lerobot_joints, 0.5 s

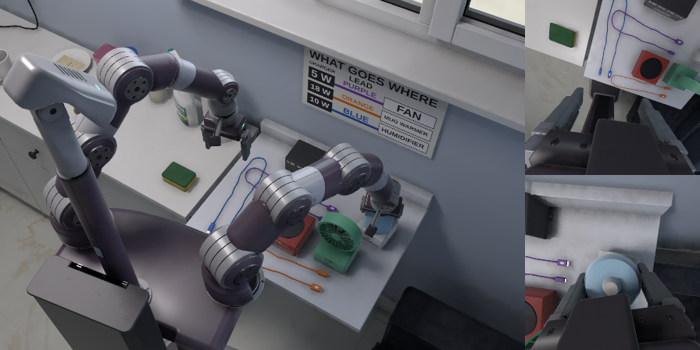R joints 32 55 32 65 54 18 -89, 525 -419 114, 38 5 -92, 12 -99 -1, 82. L joints -30 27 6 102 0 45 30, 413 -13 341, 0 0 -100, 0 -100 0, 94. Torso joints 855. Base. Camera -466 -506 1575, 54 24 -80, 38 -92 -2
{"right_j1.pos": 32.3, "right_j2.pos": 54.7, "right_j3.pos": 32.2, "right_j4.pos": 64.9, "right_j5.pos": 53.9, "right_j6.pos": 17.5, "right_j7.pos": -89.5, "right_grip.pos": 87, "left_j1.pos": -29.7, "left_j2.pos": 27.5, "left_j3.pos": 5.6, "left_j4.pos": 102.1, "left_j5.pos": 0.0, "left_j6.pos": 44.8, "left_j7.pos": 29.7, "left_grip.pos": 100, "t1.pos": 855.1, "forward.pos": 0.0, "left.pos": 0.0, "turn_left.pos": 0.0}

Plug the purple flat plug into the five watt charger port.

{"right_j1.pos": 33.7, "right_j2.pos": 56.5, "right_j3.pos": 29.0, "right_j4.pos": 63.7, "right_j5.pos": 48.2, "right_j6.pos": 21.9, "right_j7.pos": -90.6, "right_grip.pos": 76, "left_j1.pos": -29.7, "left_j2.pos": 27.3, "left_j3.pos": 5.6, "left_j4.pos": 102.3, "left_j5.pos": 0.0, "left_j6.pos": 44.8, "left_j7.pos": 29.7, "left_grip.pos": 100, "t1.pos": 855.0, "forward.pos": 0.0, "left.pos": 0.1, "turn_left.pos": 0.0}
